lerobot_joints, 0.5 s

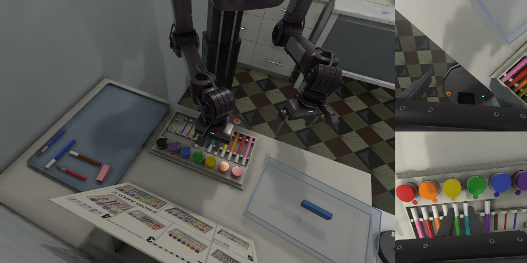R joints -2 -3 -1 103 -17 -101 -127, 436 -186 69, 0 0 -100, -59 -81 0, 24. L joints 1 -7 -12 103 -22 -106 33, 433 95 98, 0 0 -100, 0 -100 0, 110. Torso joints 828. Base. Camera 780 -326 670, -56 14 -82, 22 98 2
{"right_j1.pos": -2.3, "right_j2.pos": -3.3, "right_j3.pos": -0.5, "right_j4.pos": 103.4, "right_j5.pos": -16.6, "right_j6.pos": -101.3, "right_j7.pos": -127.1, "right_grip.pos": 22, "left_j1.pos": 1.1, "left_j2.pos": -6.5, "left_j3.pos": -11.7, "left_j4.pos": 102.9, "left_j5.pos": -22.3, "left_j6.pos": -106.5, "left_j7.pos": 33.3, "left_grip.pos": 100, "t1.pos": 827.9, "forward.pos": 0.0, "left.pos": 0.0, "turn_left.pos": 0.0}

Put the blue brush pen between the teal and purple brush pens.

{"right_j1.pos": -0.2, "right_j2.pos": -5.0, "right_j3.pos": 24.4, "right_j4.pos": 103.3, "right_j5.pos": -22.3, "right_j6.pos": -101.7, "right_j7.pos": -145.5, "right_grip.pos": 22, "left_j1.pos": 1.1, "left_j2.pos": -6.5, "left_j3.pos": -11.7, "left_j4.pos": 102.9, "left_j5.pos": -22.3, "left_j6.pos": -106.5, "left_j7.pos": 33.4, "left_grip.pos": 100, "t1.pos": 827.9, "forward.pos": 0.0, "left.pos": 0.2, "turn_left.pos": 0.0}
